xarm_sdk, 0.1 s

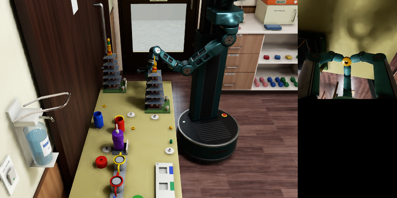R 93 -526 781, 9 -1 -100, -79 61 -8, 17, tips 0 -20 137, 15 8 136, -12 7 132. Base. Camera 1679 -915 1808, -80 19 -57, 23 97 -1
arm.set_servo_cartesian([93.3, -525.8, 780.7, -175.6, 2.9, -127.8])
arm.set_gripper_position(97)
arm.move_thumb(0.0, -19.6, 137.4)
arm.move_index(14.5, 8.4, 136.3)
arm.move_middle(-11.9, 6.9, 132.0)
base.move(0.0, 0.0, 0.0)

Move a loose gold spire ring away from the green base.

arm.set_servo_cartesian([92.0, -524.0, 749.5, -175.6, 2.9, -126.8])
arm.set_gripper_position(10)
arm.move_thumb(0.0, -15.3, 135.0)
arm.move_index(12.2, 5.2, 134.3)
arm.move_middle(-9.3, 4.5, 131.0)
